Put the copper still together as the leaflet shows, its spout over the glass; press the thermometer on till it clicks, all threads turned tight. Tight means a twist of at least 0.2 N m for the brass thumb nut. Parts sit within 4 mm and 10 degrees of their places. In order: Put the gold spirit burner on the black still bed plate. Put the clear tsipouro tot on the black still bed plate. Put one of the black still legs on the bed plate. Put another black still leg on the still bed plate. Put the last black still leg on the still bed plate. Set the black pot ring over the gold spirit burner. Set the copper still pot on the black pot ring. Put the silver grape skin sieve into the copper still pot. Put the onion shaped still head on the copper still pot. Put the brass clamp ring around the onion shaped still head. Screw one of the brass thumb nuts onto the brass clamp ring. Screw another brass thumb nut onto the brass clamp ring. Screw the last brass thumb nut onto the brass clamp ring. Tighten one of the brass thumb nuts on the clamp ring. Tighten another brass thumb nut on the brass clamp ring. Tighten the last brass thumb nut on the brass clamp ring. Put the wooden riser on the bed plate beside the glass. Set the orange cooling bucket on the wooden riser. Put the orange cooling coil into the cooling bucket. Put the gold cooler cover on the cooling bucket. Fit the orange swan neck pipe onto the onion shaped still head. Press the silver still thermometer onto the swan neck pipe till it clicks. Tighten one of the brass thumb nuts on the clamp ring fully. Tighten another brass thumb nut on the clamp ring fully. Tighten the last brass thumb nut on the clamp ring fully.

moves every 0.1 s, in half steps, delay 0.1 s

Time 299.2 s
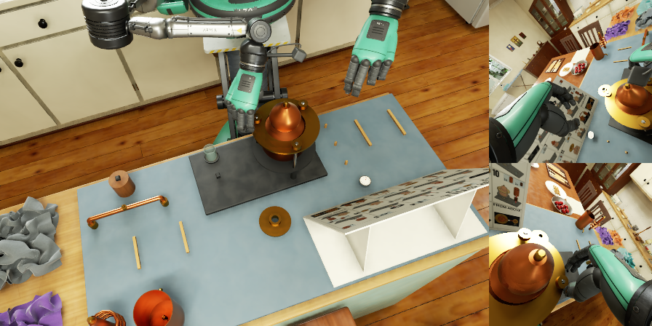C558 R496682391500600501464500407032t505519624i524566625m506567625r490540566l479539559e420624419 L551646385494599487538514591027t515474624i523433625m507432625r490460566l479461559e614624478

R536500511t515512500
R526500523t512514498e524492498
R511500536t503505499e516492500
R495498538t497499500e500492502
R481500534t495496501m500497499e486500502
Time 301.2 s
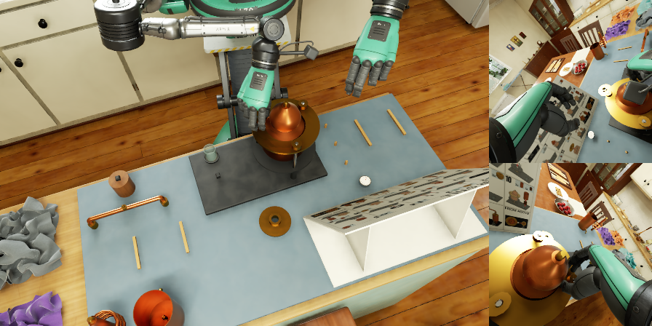C558 R503682394500600500464500407024t519528624i524567626m506568625r490540566l479539559e427624418 L552646385494599487538514591027t515474624i523433625m507432625r490460566l479461559e614623478

R481498534t495496501
R473500525m499490498
R470502519m498485497
R466502509m499483496
R468502493i497489498m499487496
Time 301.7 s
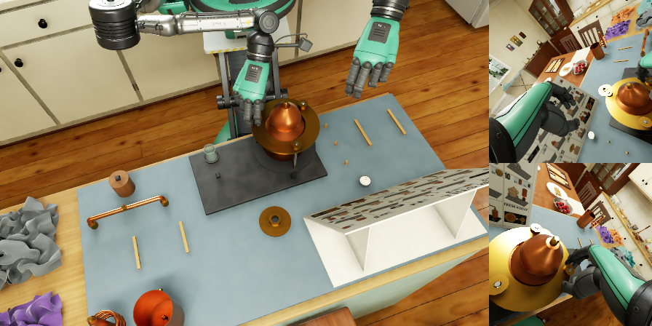C558 R499682399501600499464499407034t515526624i526577627m506574627r490540566l479539559e423623419 L552646384494599487538514591027t515474624i523433625m507432625r490460566l479461559e614624478

R476502488i497487498m500498499
R488500490i498491498m500504501
Ri500499500m501505502
Ri501503501
Ri501504501m500502501
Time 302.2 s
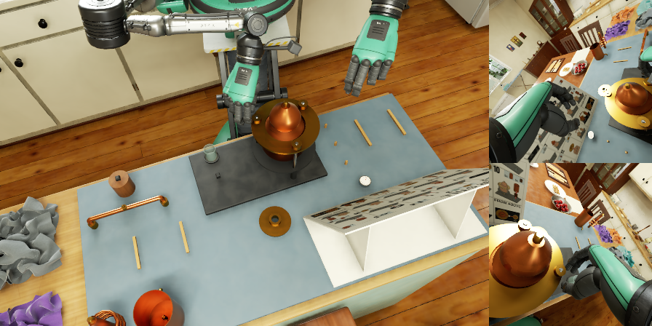C558 R494682397500600500464500407024t515526624i523564624m506566625r490540566l479539559e418624420 L552646385494599487538514591027t515474624i523433625m507432625r490460566l479461559e614624478

Rm500501500
hold
hold
R500500484
R501500468
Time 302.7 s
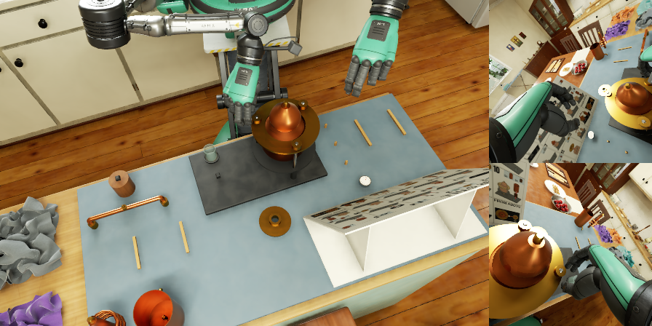C558 R494682397500600500464500407026t515526624i524568625m506568625r490540566l479539559e418624420 L552646385494599487538514591027t515474624i523433625m507432625r490460566l479461559e614624478

R509500468e512498498
R520500476e522494496
R530498485t504504500
R534498491t510507500
R536500505t514510500
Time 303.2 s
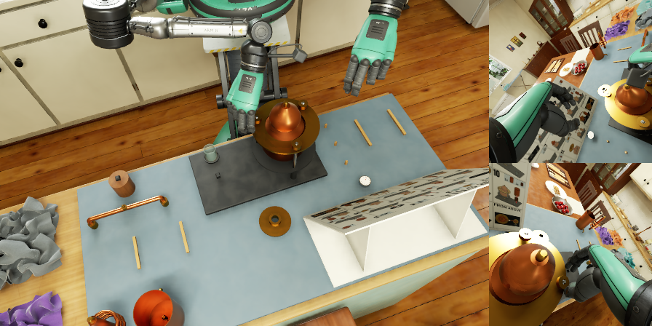C558 R497682392500600500464500407033t504519624i524568625m506568625r490540566l479539559e421624419 L551646385495599487538514591027t515474624i523433625m507432625r490460566l479461559e614624478

R534500519t516513499
R519500530t510512498
R505500538t500501500
R489498536t496497501
R477500530m499493499
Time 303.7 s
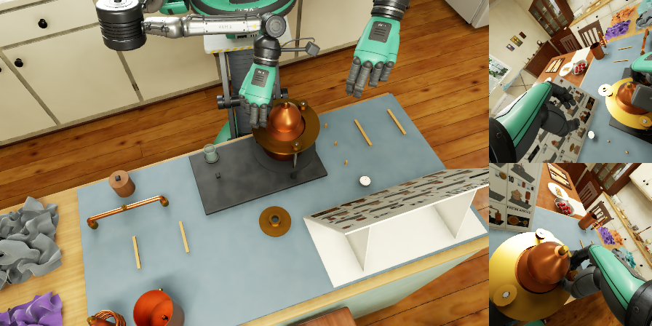C558 R503682396500600500464500407025t520530624i524568625m507574627r490540566l479539559e427624418 L552646384494599487538514591027t515474624i523433625m507432625r490460566l479461559e614624478

R468502521m498487497
R462502515m497483496
R460502503t499499500i497495499m498481495e468496507
R464502491i496490499m499485496
R480500490i497490498m500499500
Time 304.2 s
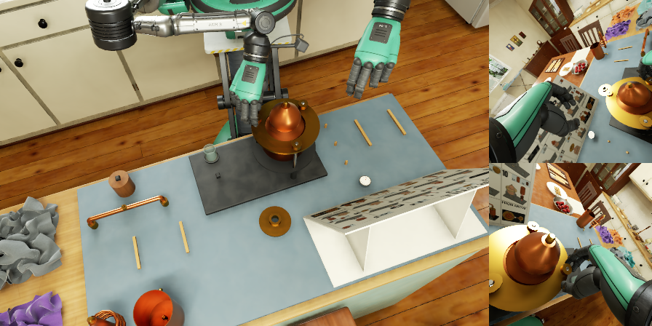C558 R497682399500600500464500407028t516526625i525575626m506566624r490540566l479539559e420623419 L552646384494599487538514591027t515474624i523433625m507432625r490460566l479461559e614624478

R494500494i499496499m500505502
Ri500501500m500507502
Ri501502501
hold
Ri501501500
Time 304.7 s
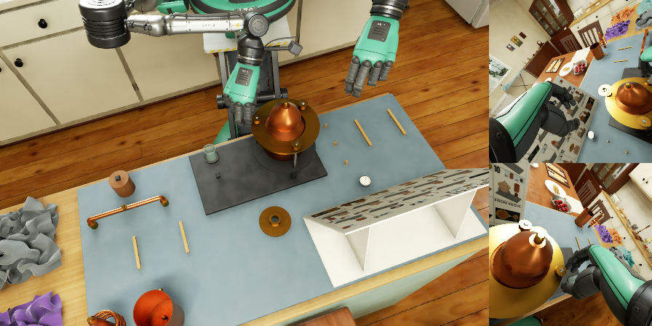C558 R494682397500600500464500407026t515526625i523567625m506567625r490540566l479539559e418624420 L552646385494599487538514591027t515474624i523433625m507432625r490460566l479461559e614624478

hold
hold
R502488500
R502476500500498500500t500498500i500502500m500502500
R502468500500492500500
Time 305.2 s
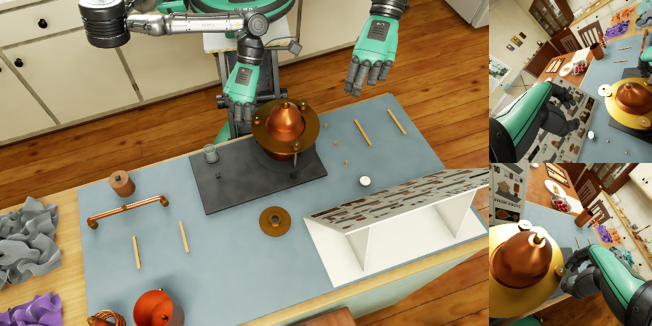C558 R494681397500600500464500407027t515526625i524568625m506568625r490540566l479539559e418623420 L552646385494599487538514591027t515474624i523433625m507432625r490460566l479461559e614624478

R502466500500484500500
R504472498500474500500
R504484496500468500500
R506490496500464500500
R508494498500462500500e472502509
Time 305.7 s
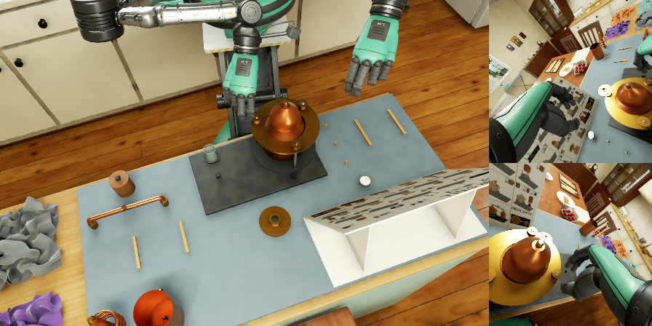C558 R495674397500600500481500402030t515524625i524570625m506570625r490540566l479539559e414621422 L552646385494599487538514591027t515474624i523433625m507432625r490460566l479461559e614623478

R508496498500462500500e470498511
R506494498500464500500e472506509
R506492498500464498500
R506494496500462498500
R506496496500464500500
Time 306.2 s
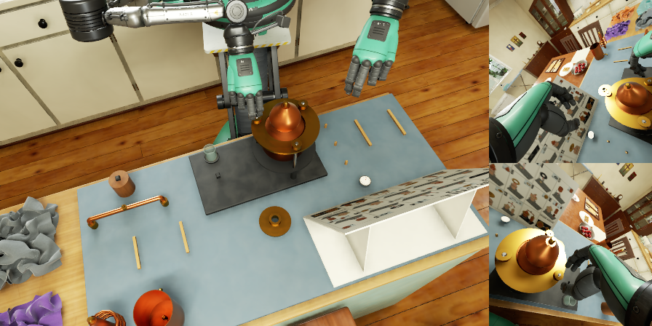C558 R497672396500600500517500401030t515524625i524570625m506570625r490540566l479539559e406623424 L552646385494599487538514591027t515474624i523433625m507432625r490460566l479461559e614624478

R506496498500470500500
R504496498500478498500
R502498498500486498500
R502500500500492500500e494494504
Re500492502
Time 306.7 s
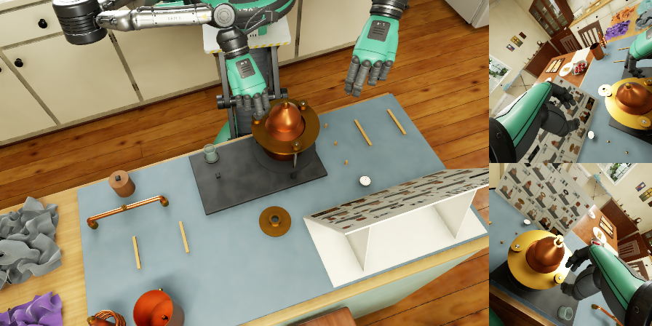C558 R498671395501600499541499409030t515524625i524570625m506570625r490540566l479539559e402625426 L552646385494599487538514591027t515474624i523433625m507432625r490460566l479461559e614624478

hold
hold
hold
R498508500
R498518502
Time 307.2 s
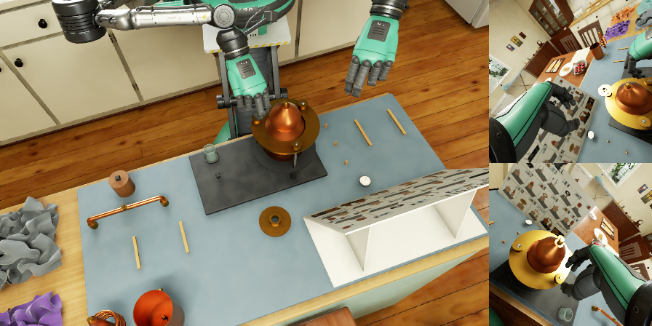C558 R499672395501600499542499409030t515524625i524570625m506570625r490540566l479539559e402624426 L552646385494599487538514591027t515474624i523433625m507432625r490460566l479461559e614623478

R500530502500502500500
R500536502
R500536502
R500530500
R500522500
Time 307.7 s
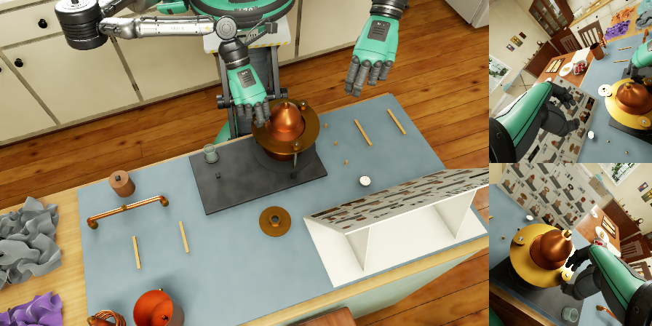C558 R498680395500600499541499409030t515524625i524570625m506570625r490540566l479539559e402628425 L552646385494599487538514591027t515474624i523433625m507432625r490460566l479461559e614623478

R500514500
hold
hold
hold
Rt500507500i500495500m500495500
hold
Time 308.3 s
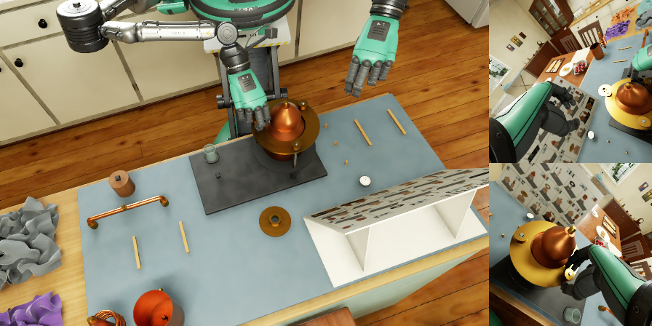C558 R498683395500600499541499409030t515524625i524569625m506570625r490540566l479539559e402630425 L552646385494599487538514591027t515474624i523433625m507432625r490460566l479461559e614623478

Ri500495500m500495500
Ri500495500m500495500
Rt500505498i499498499m500498499
Rt501516495i499493498m500494497r500500498l500500499
Rt503527490i498489496m500490495r500500497l501500497
Rt503529489i498487496m500488495
R500498500500524500500m500488495r500500497l501501497
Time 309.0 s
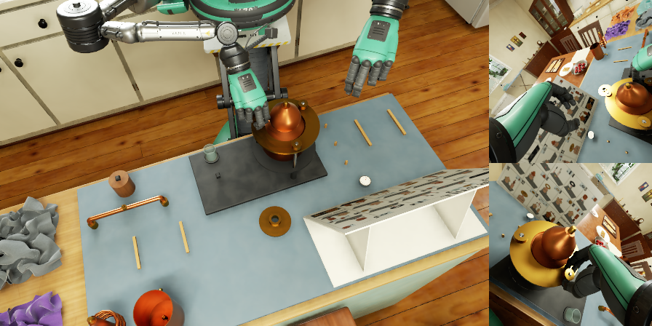C558 R498683395500600499541499409018t515531624i524564625m506564625r490540564l479539558e402630425 L552646385494599487538514591027t515474624i523433625m507432625r490460566l479461559e614623478

R500498500500570500500i498486496m499487495r500500497l501500498e556482477
R500498498498600500500l500500498
R498498498498610500500t506526490m499486494r500500497l500500498e599480472
R496496498498600500500t509527489l500500498e592470484
R496496498500578500500e574458497
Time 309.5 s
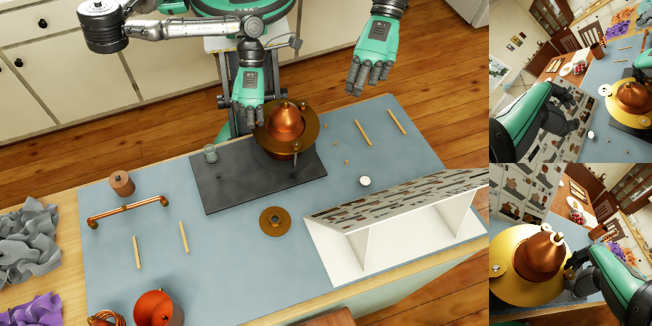C558 R499683396501600499478500402015t509532624i525562625m505564625r491540560l479539554e418626419 L552646385494599487538514591027t515474624i523433625m507432625r490460566l479461559e614624478

R496496500500562500500t513527489r499501498l500501498e558456505
R494496500500556500500e550464507
R494496500500544500500
Rt515527489i496488495m500489495r500501499l500501499
hold
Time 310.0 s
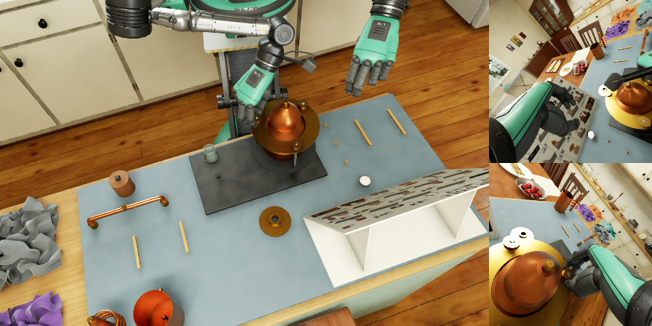C558 R498683396501600499428499430014t509532624i526563625m506561624r490541557l479540552e433618419 L552646385494599487538514591027t515474624i523433625m507432625r490460566l479461559e614623478

Rt515527489i496486495m500492497r500501499
hold
Rt508514496i498493498m500496499
Rt499500500i500499500m500500499
Rt500499500i500501500m500501500
Rt500499500i500502500m500502500
Rt501499500i500503500m500502500
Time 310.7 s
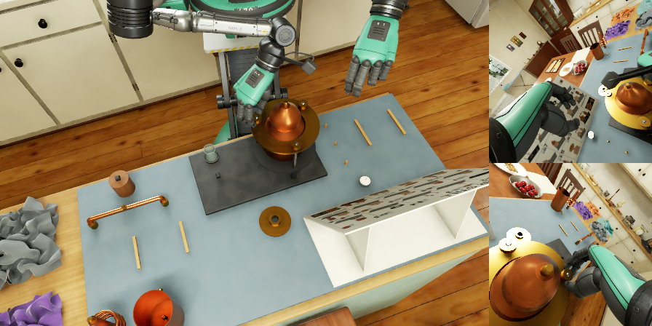C558 R498683396500600499427500432018t508530624i525564625m506561624r490542556l478541551e434618419 L552646385494599487538514591027t515474624i523433625m507432625r490460566l479461559e614624478

Rt501499500i500503500m500503500
Rt504494500i500504500m500505501r500499504l500499503
Rt506494500i499503500m500505501
Rt506496500r500497504l501498506
R500500500t503500500r500499505
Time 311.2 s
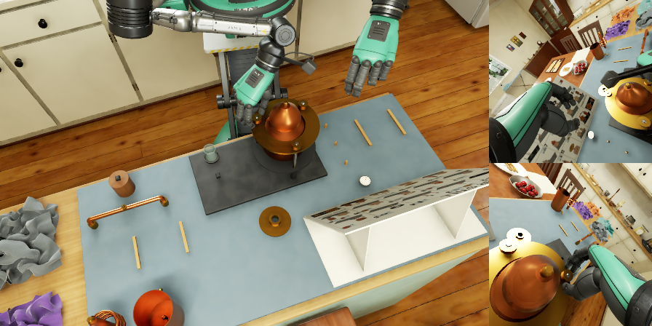C558 R498683395501600499427500432029t513523624i525569625m506568625r490541560l478540554e433618419 L552646385494599487538514591027t515474624i523433625m507432625r490460566l479461559e614624478

R500500500500488500500m500501500l500500503e498480508
R500500500500466500500r500501503l500500502e484462516
R500500502500452500500r500500502l500500502
R498498502500446500500r500500502
R498500502500432500500
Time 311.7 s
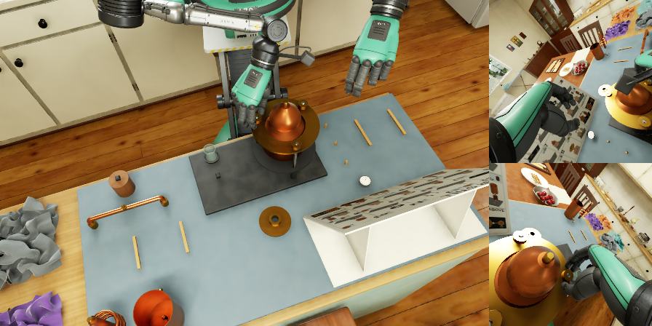C558 R499683396501600499447499415030t515524624i524569625m506569625r490540565l479539559e430613421 L552646385494599487538514591027t515474624i523433625m507432625r490460566l479461559e614623478

R500502500502410500500
R500500500500408500500
R500500502500426500500
R500500502500440500500
R500500500500444500500
